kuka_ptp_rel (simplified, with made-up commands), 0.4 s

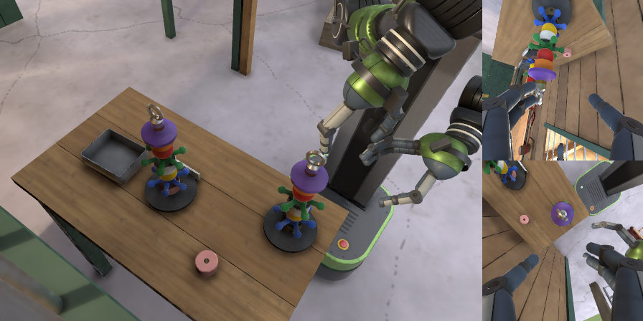R joints -38 28 106 -38 -110 -136, 523 39 452, 0 0 -100, -89 46 0, 72, tips 0 -45 145, 12 44 147, -12 44 147. L joints -10 -28 128 -17 -37 -94, 457 105 323, 59 -58 -56, 70 71 0, 80, tips 0 49 146, 12 -48 147, -12 -48 147. Torso joints 816. Base. Camera 927 111 880, -48 -33 -81, -63 78 5

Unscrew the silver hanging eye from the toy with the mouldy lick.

R: PTP_REL {A1 -0.03, A2 -0.04, A3 0.12, A4 -0.03, A5 -0.05, A6 -0.02}
R: GRIP(72.1)
L: PTP_REL {A1 -0.05, A2 -0.07, A3 0.06, A4 -0.09, A5 0.01, A6 0.09}
L: GRIP(80.1)
SET_base({forward 6.8, left -100.7, turn_left 10.60})
